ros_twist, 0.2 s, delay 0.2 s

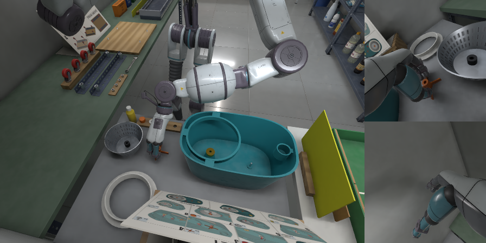R 726 -32 779, 68 60 -43, 70 -71 11, 119, tips 21 -14 152, 30 130 154, 6 130 155. L 618 109 36, 5 1 -100, -99 -16 -5, 34, tips 22 -31 153, 34 -85 155, 9 -85 154. Camera 973 385 749, -57 -26 -78, -38 92 -2

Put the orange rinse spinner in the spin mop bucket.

right_twist: {linear: {x: 0.000, y: 0.000, z: 0.000}, angular: {x: 0.00, y: 0.00, z: 0.00}}
right_gripper: {position: 0.119}
right_thumb: {thumb_x: 0.000, thumb_y: 0.000, thumb_z: 0.000}
right_index: {index_x: 0.000, index_y: 0.000, index_z: 0.000}
right_middle: {middle_x: 0.000, middle_y: 0.000, middle_z: 0.000}
left_twist: {linear: {x: 0.000, y: 0.000, z: 0.000}, angular: {x: 0.00, y: 0.00, z: 0.00}}
left_gripper: {position: 0.021}
left_thumb: {thumb_x: -0.004, thumb_y: -0.010, thumb_z: 0.000}
left_index: {index_x: 0.000, index_y: 0.015, index_z: 0.000}
left_middle: {middle_x: 0.000, middle_y: 0.012, middle_z: 0.000}
